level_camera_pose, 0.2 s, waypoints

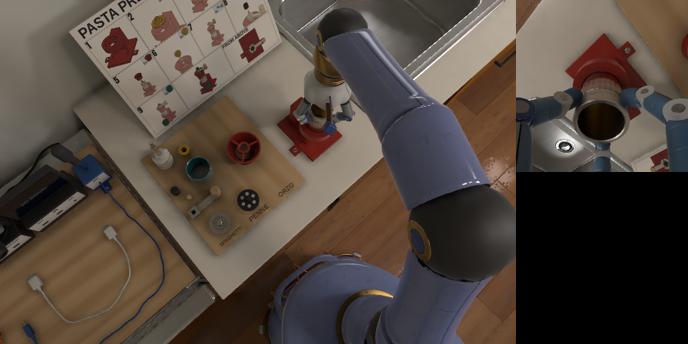R 111 717 355, 0 100 0, -85 0 52, 44, tips 0 -30 146, 25 14 146, -27 16 146. Base. Camera 1759, -3 96 30, 100 3 0
R528679339500600500415500552044t500500500i500500500m500500500 B500500500

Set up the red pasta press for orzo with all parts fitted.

R528679339501600500451500587029t500528487i466484479m533474478
